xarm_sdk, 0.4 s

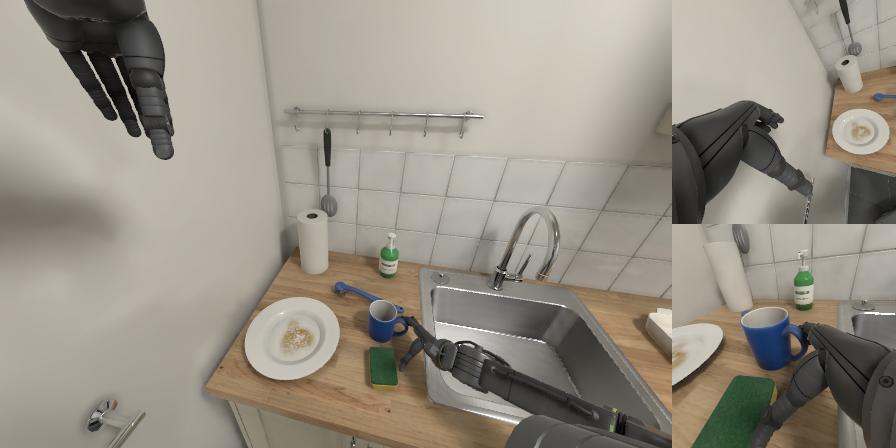R 401 -410 50, 53 51 -68, 72 -69 4, 81, tips 12 -32 89, 18 110 90, 3 111 90, -11 111 88, -26 105 69. L 409 -40 619, 0 0 -100, -100 0 0, 81, tips 13 10 103, 18 -89 104, 3 -90 105, -11 -90 102, -24 -88 86. Camera 129 -50 663, 74 -45 -50, -52 -85 0
right.set_servo_cartesian([401.1, -410.1, 50.1, 176.6, -47.2, 48.7])
right.set_gripper_position(850)
right.move_thumb(12.2, -31.5, 89.0)
right.move_index(17.6, 110.3, 89.7)
right.move_middle(3.1, 111.0, 90.5)
right.move_ring(-10.7, 110.7, 87.7)
right.move_little(-26.0, 105.4, 69.5)
left.set_servo_cartesian([409.4, -39.6, 619.2, 179.9, 0.1, -90.0])
left.set_gripper_position(850)
left.move_thumb(12.6, 10.3, 103.3)
left.move_index(17.7, -89.0, 104.3)
left.move_middle(3.3, -89.5, 105.3)
left.move_ring(-10.6, -90.1, 102.1)
left.move_little(-23.7, -87.9, 85.7)

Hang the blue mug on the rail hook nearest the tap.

right.set_servo_cartesian([403.8, -356.5, 47.1, 173.7, -44.7, 38.2])
right.move_thumb(12.4, -31.7, 88.8)
right.move_index(17.6, 109.8, 89.2)
right.move_middle(3.2, 110.2, 91.2)
right.move_little(-26.3, 105.6, 69.1)
left.set_servo_cartesian([409.5, -39.5, 619.0, 179.9, 0.1, -90.0])
